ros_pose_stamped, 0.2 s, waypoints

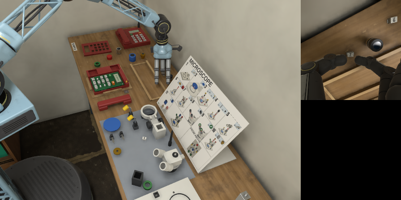R 884 -119 32, 5 -15 -99, -78 -62 5, 17, tips 0 -21 158, 30 124 157, 0 19 160, -30 124 157. Base. Camera 21 -802 933, 51 46 -72, 70 -71 5
pose: {position: {x: 0.8843, y: -0.1192, z: 0.0323}, orientation: {x: 0.898, y: -0.433, z: 0.053, w: 0.056}}
gripper: {position: 0.0169}
thumb: {thumb_x: 0.0000, thumb_y: -0.0212, thumb_z: 0.1576}
index: {index_x: 0.0303, index_y: 0.1245, index_z: 0.1572}
middle: {middle_x: 0.0000, middle_y: 0.0189, middle_z: 0.1599}
ring: {ring_x: -0.0303, ring_y: 0.1244, ring_z: 0.1567}
base: {forward: 0.0000, left: 0.0000, turn_left: 0.000}

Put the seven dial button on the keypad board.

pose: {position: {x: 0.8843, y: -0.1192, z: 0.0103}, orientation: {x: 0.896, y: -0.437, z: 0.053, w: 0.056}}
gripper: {position: 0.0177}
thumb: {thumb_x: 0.0000, thumb_y: -0.0217, thumb_z: 0.1573}
index: {index_x: 0.0303, index_y: 0.1256, index_z: 0.1567}
middle: {middle_x: 0.0000, middle_y: 0.0194, middle_z: 0.1598}
ring: {ring_x: -0.0303, ring_y: 0.1245, ring_z: 0.1567}
base: {forward: 0.0002, left: 0.0000, turn_left: 0.000}
